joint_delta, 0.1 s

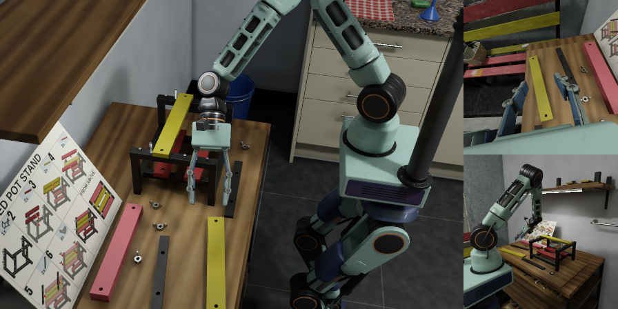R joints 21 38 42 114 37 38 66, 433 301 170, -11 72 -69, 99 15 0, 67. Torso joints 378. Base. Camera 279 1202 1064, 9 -77 -64, -99 -16 5

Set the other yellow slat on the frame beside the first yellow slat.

R445539502511509431495500 B500500500
